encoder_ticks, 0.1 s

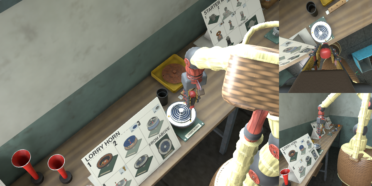R joints -11 -6 27 112 0 47 15, 457 83 256, 0 0 -100, -7 -100 0, 30. Torso joints 260. Base. Camera -312 505 1552, 56 -14 -82, -34 -94 -7
1925,1985,2355,3317,2050,2578,2216,30,260,0,0,2048

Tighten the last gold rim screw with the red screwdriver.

1923,1983,2357,3319,2046,2577,1933,0,260,0,0,2048
